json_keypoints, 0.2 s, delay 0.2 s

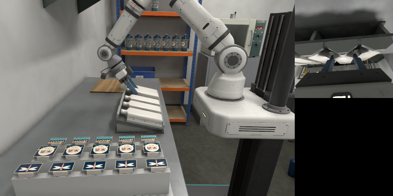R 456 -108 80, -59 -1 -81, 1 -100 0, 58. Base. Camera 405 810 383, -1 -94 -35, -100 0 2
{"arm": {"points": [526.7, -107.5, 177.4, 455.6, -69.4, 80.5, 456.5, -147.2, 80.4]}, "base": [0.0, 0.0, 0.000]}

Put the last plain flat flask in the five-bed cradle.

{"arm": {"points": [527.0, -107.1, 168.0, 455.6, -74.0, 71.3, 456.5, -141.8, 71.2]}}
